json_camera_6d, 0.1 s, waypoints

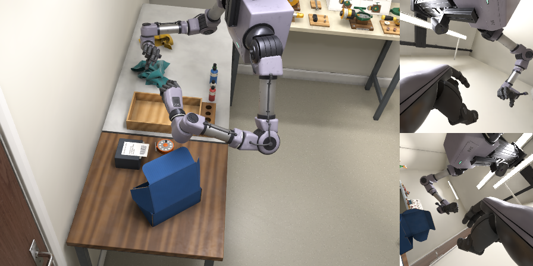R -237 -321 2012, -19 86 -48, 54 -31 -78, 33, tips 15 23 124, 23 71 125, 5 71 125, -11 40 66, -27 37 59. L -139 -174 1742, -55 -36 75, -19 93 31, 36, tips 15 -12 124, 24 -81 126, 5 -44 74, -11 -40 66, -27 -38 59. Base. Camera 1562, 6 -68 -73
{"right": {"position": [-0.237, -0.321, 2.012], "rotation": [0.821, 0.407, 0.400, 0.536, -0.313, -0.784], "gripper": 0.033, "thumb": [0.015, 0.023, 0.124], "index": [0.023, 0.071, 0.125], "middle": [0.005, 0.071, 0.125], "ring": [-0.011, 0.040, 0.066], "little": [-0.027, 0.037, 0.059]}, "left": {"position": [-0.139, -0.174, 1.742], "rotation": [0.811, -0.023, 0.585, -0.194, 0.932, 0.306], "gripper": 0.036, "thumb": [0.015, -0.012, 0.124], "index": [0.024, -0.081, 0.126], "middle": [0.005, -0.044, 0.074], "ring": [-0.011, -0.040, 0.066], "little": [-0.027, -0.038, 0.059]}, "base": [0.000, 0.000, 0.000]}

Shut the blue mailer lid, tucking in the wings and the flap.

{"right": {"position": [-0.237, -0.321, 2.011], "rotation": [0.824, 0.401, 0.401, 0.535, -0.313, -0.785], "gripper": 0.033, "thumb": [0.015, 0.023, 0.124], "index": [0.023, 0.071, 0.125], "middle": [0.005, 0.071, 0.125], "ring": [-0.011, 0.040, 0.066], "little": [-0.027, 0.037, 0.059]}, "left": {"position": [-0.139, -0.173, 1.743], "rotation": [0.815, -0.031, 0.578, -0.181, 0.935, 0.305], "gripper": 0.042, "thumb": [0.015, -0.006, 0.125], "index": [0.024, -0.088, 0.126], "middle": [0.005, -0.045, 0.087], "ring": [-0.012, -0.040, 0.065], "little": [-0.027, -0.038, 0.059]}, "base": [0.000, -0.001, 0.001]}
